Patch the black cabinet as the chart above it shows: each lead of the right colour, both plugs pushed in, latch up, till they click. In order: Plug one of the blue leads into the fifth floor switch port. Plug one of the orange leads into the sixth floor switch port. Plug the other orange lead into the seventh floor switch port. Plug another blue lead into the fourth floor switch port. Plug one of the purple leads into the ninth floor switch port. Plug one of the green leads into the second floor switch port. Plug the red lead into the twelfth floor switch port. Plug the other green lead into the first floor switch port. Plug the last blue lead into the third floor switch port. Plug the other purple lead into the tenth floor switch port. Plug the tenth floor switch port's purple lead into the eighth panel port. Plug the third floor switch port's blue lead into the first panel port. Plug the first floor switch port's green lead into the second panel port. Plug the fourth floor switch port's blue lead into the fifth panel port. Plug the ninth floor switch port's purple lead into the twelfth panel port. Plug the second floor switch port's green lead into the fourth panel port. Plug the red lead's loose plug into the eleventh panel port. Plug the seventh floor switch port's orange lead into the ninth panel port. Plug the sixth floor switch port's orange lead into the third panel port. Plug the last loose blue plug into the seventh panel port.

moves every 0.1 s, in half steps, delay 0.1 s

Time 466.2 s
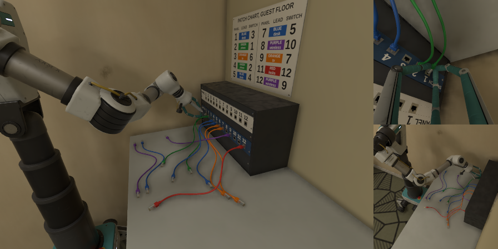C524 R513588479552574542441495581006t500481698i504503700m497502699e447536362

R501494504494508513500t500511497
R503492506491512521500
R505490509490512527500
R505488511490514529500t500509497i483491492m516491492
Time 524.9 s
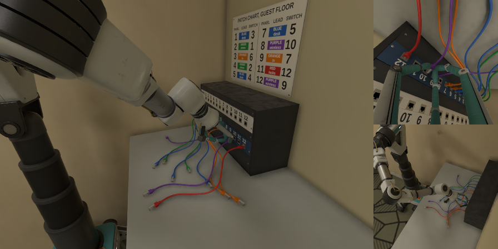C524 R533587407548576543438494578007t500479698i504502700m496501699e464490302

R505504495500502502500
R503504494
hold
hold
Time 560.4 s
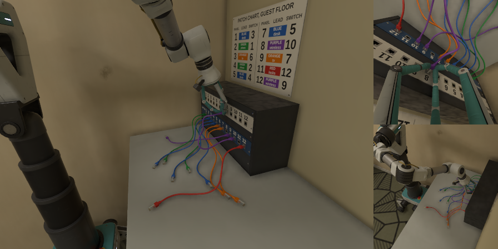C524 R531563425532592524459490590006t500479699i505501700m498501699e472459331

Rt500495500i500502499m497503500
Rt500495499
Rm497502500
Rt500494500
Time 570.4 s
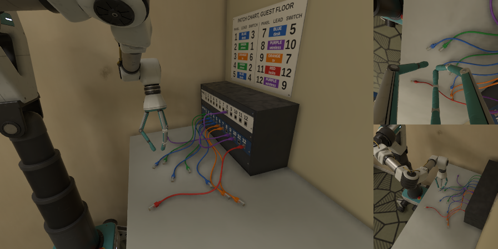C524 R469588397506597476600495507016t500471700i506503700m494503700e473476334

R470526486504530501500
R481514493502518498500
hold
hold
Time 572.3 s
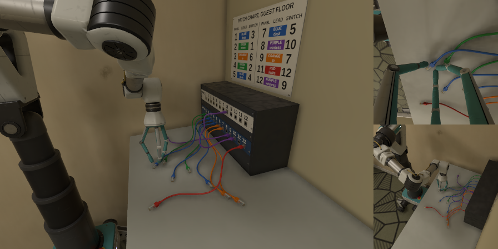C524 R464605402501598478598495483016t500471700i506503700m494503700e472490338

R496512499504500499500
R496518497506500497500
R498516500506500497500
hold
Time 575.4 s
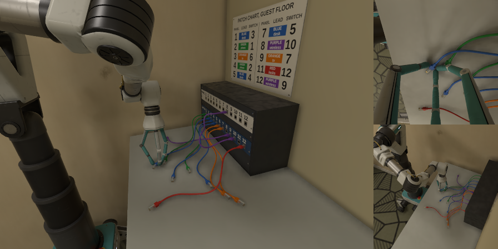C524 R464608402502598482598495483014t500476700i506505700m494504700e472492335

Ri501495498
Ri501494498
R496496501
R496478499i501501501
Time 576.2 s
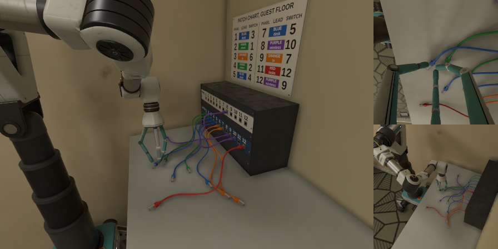C524 R464603401502598482598495483015t500473699i506503700m494504700e472488334

R492446469
R495464479
Rt500499500
hold
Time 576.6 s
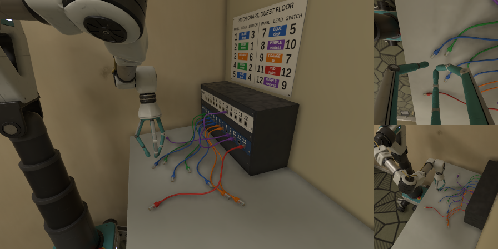C524 R463594396502598483598495483015t500472699i506503699m494504700e472482327

R498496502
hold
hold
R498512512498500500500
R499526524496498499500
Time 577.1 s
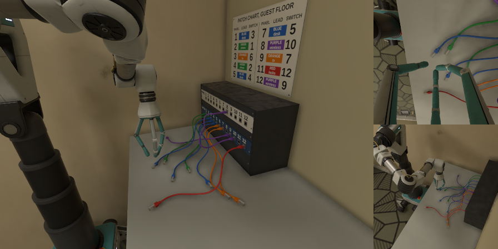C524 R463593395502598482598495483016t500471699i506503699m494504700e472481327

R500544534494498501500
R499550538494498501500
R498550530
R497542520498498500500
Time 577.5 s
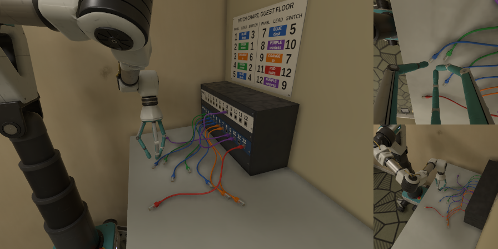C524 R463599400502598479599495484016t500471699i506503699m494504700e473486334

R499526508
R497512504
Re500498500
R498498502
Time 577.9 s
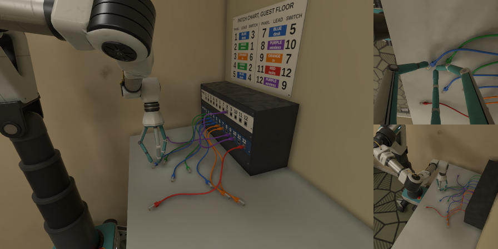C524 R463605402502598478599495485016t500471699i506503699m494504700e472490338

hold
hold
R497502496502500498500
R493508493506498499500
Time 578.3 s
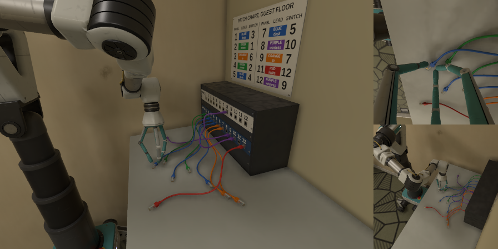C524 R463605402502598479599495485016t500471699i506503699m494504700e472489338

R493516493
R494520497
R498514500
hold
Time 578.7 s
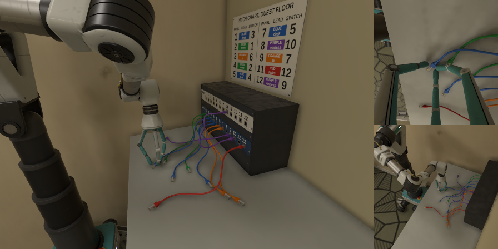C524 R463608401502598481599495485016t500471699i506503699m494504700e472491336

R499502504t500500501
hold
R501502506t500499502
R503502506
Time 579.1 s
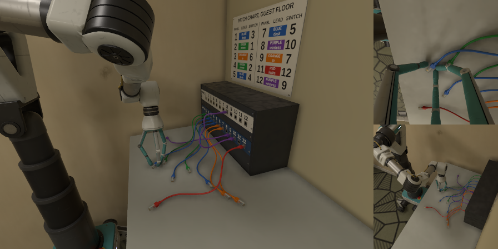C524 R463608401502598481599495486016t500472699i506503699m494504700e472491336

hold
Rt500498500
Rt500499499
hold
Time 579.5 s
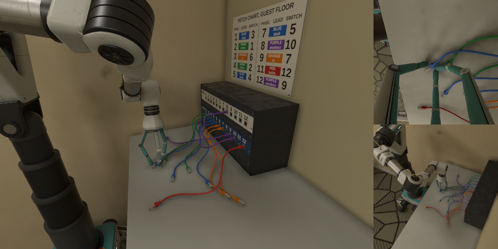C524 R463608402502598481599496486016t500471700i506503699m494504700e472491336

Rt500500499
hold
Rt500504501i496498500m504498500
Rt500503501
Rt500504500
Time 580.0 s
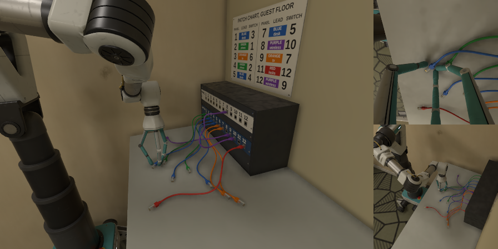C524 R463608402502598481599495486014t500472699i505503700m495503700e472492337

Rt500505500
hold
Rt500504501
Rt500502500i496498499m506498498
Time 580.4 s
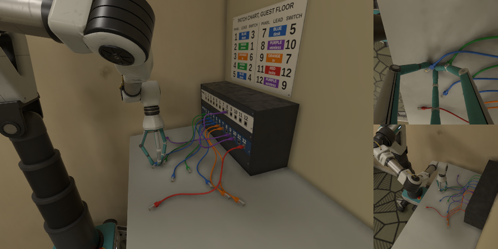C524 R463608402502598482599495485011t500476700i504502700m494502701e472492337

Rt500507497i489494495m513494494
Rt500512496i482490492m519490491
Rt500513496i480490490m521490490
hold
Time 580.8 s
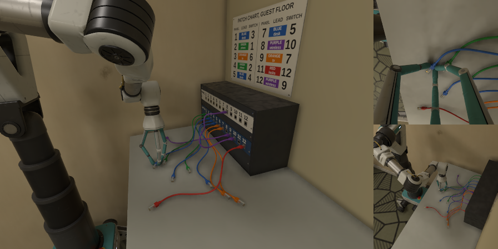C524 R463608402502598482599495485007t500478698i504501699m496500700e472492336

hold
R496494499
R496486501
R497466504500498500500t500510497i483492492m517492492
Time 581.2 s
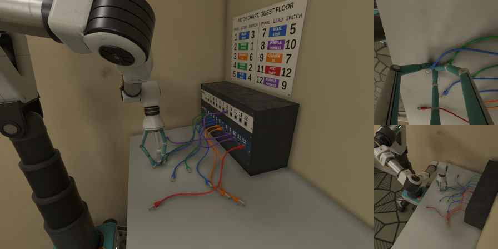C524 R463608402502598481599495485007t500479698i504501699m496500700e472492336

R499450510498494500500t500508498i486493494m515494494e506466503
R498450528496480499500e506466529
R500462546492468499500e505474557
R500476561490458501500e502480577
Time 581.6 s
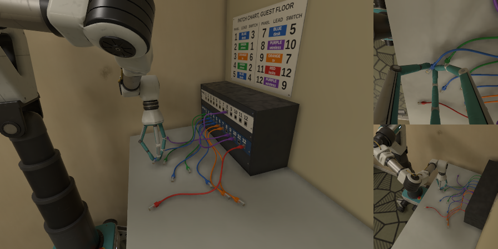C524 R463601404504598481600495492007t500478698i504501700m496500700e473486340

R504482565490454499500
R501484567490454499500
R504484565490454497500
R506484563490454497500
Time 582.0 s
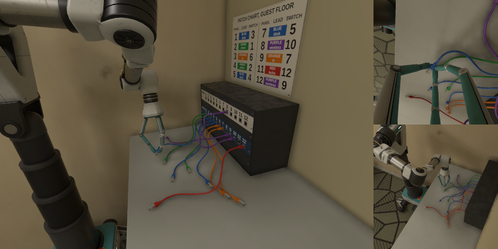C524 R464598415510597476598495519007t500478698i504501700m496500700e472484354

R508484564490454497500
R510484562491452495500
R510482560491452495500
R513476558491452493500e484478560
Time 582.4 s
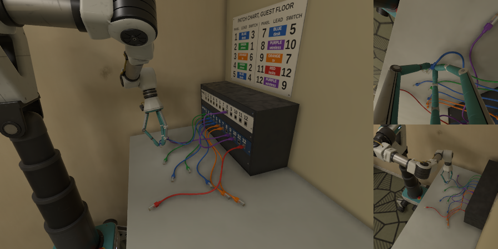C524 R466596424517595475591495542007t500478698i504501700m496500700e470483363

R515468558493454493500
R517458557493454493500
R517454557493454493500
R519450555493454491500
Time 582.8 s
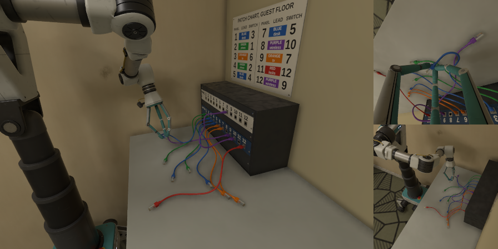C524 R470590435529593477573494568007t500478698i504501700m496500700e467477374

R521448553493454491500
R524452551495454491500
R526454550495452491500
R526462548495452489500e492466517
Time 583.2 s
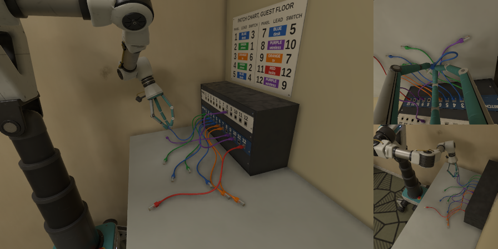C524 R475582444539591483552494585007t500478698i504501700m496500700e465472378

R528466548495452489500
R528470548497454490500
R530468546497454490500
R532470545499454490500
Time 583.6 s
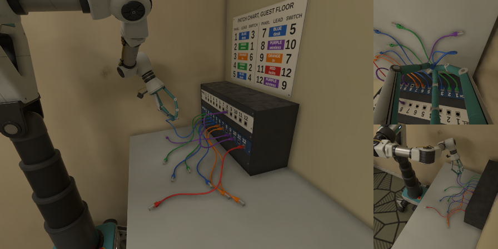C524 R480577452547588492529494596007t500478698i504501700m496500700e464468380

R533470543499454490500
R535472541502454488500e504476486
R537472541502452488500
R537472539502452488500
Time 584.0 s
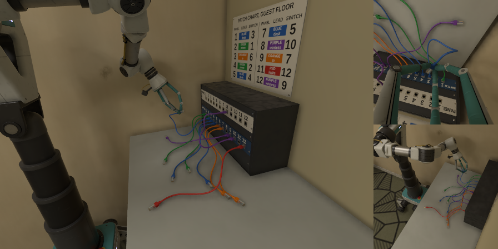C524 R486572460552585505502494600007t500478698i504501700m496500700e465464379

R537472539501452490500
R539472537503454490500
R543470538503454490500
R542470536505452491500e518512452
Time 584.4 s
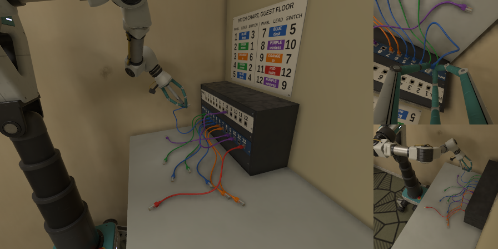C524 R493567468554582520474493596007t500478698i504501700m496500700e466461375

R546472536505454491500e519518450
R552482535505458491500e515522460
R562490534505464493500e509520477
R559504530505474495500e508534485
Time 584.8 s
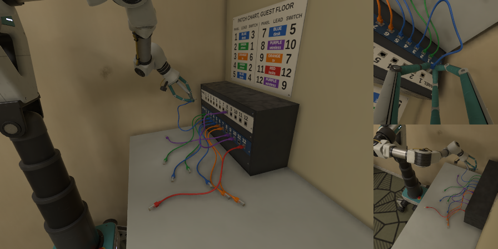C524 R501563475550578537449493586007t500478698i504501700m496500700e468462368

R549514523e508552489
R531514512e505544495
Re503526496
hold
